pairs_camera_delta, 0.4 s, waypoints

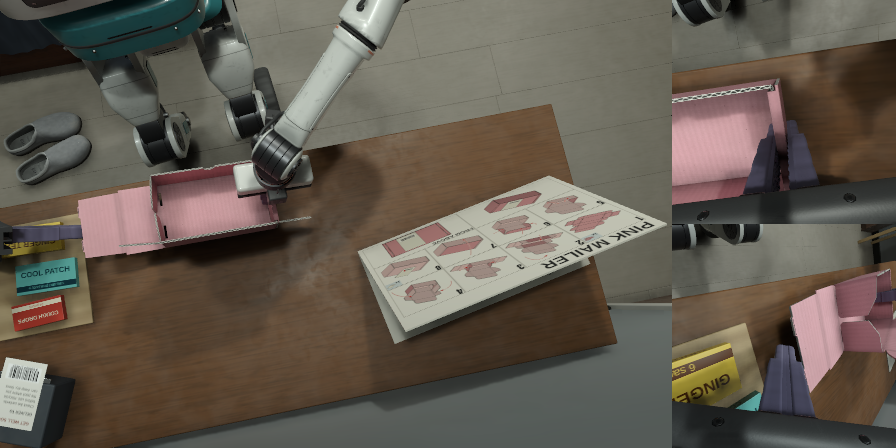R -494 15 952, 69 -4 72, 72 12 -68, 0. L -132 -54 1000, -17 19 97, 96 -17 21, 9. Camera 997, 0 -15 -99

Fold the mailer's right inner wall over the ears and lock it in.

R: position x=+28 y=-6 z=-2 grip=+1 | L: position x=-1 y=+1 z=+1 rotation rx=+1.4 ry=+5.9 rz=-0.8 grip=-9
